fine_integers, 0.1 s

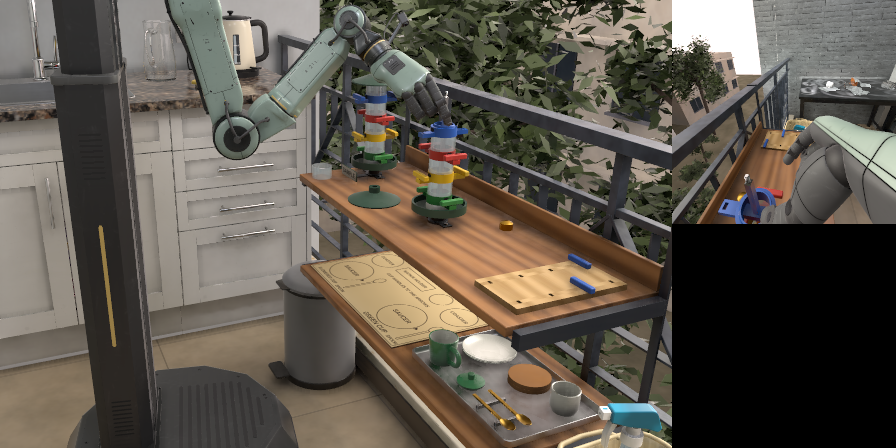R 585 -112 258, 59 6 -81, 10 -99 0, 43, tips 20 13 149, 19 99 150, 8 52 90, -14 48 80. Base. Camera 78 -1511 570, 19 91 -36, 98 -20 1
58479,-11166,25845,-29492,-1484,-9681,4319,1971,1326,14882,1930,9889,15000,827,5221,8952,-1363,4816,7963,0,0,0

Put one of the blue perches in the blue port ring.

58916,-14801,25678,-29594,-1912,-9267,4358,1978,1376,14877,2000,9889,14999,829,5223,8965,-1363,4816,7975,-1,0,1
